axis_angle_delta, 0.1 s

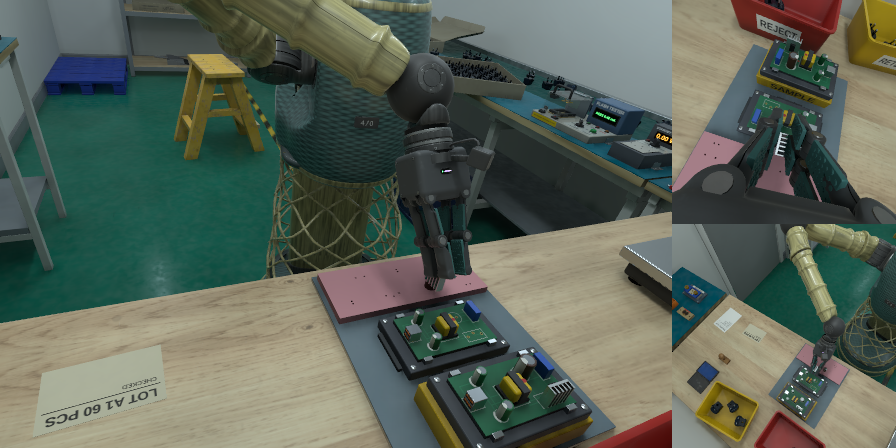R 749 -8 113, 56 17 -81, 29 -96 0, 14. Camera 1141 -246 441, -81 18 -56, 14 98 11

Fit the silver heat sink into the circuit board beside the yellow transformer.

position: 0.9 0.8 0.2; rotation: 0.00 0.00 1.00 16.5; gripper: 0.0
